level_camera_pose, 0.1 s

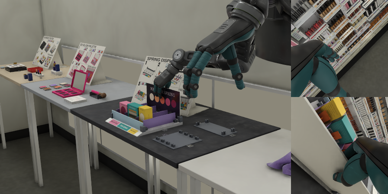R 59 499 1952, -16 89 43, -82 12 -56, 0, tips 16 38 124, 23 52 125, 6 52 124, -10 43 55. L 133 185 775, 0 100 0, 94 0 33, 96, tips 15 12 123, 21 -106 124, 4 -106 125, -12 -107 122. Base. Camera 617, -1 25 97, 100 4 0
R515625738484589543418512444000t500500500i500500500m500500500r500500500 L533546444500600500594500533096t500500500i500500500m500500500r500500500 B500500500

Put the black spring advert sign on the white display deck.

R515627739486588545418515444000t500513496i498492497m500498499r500500501
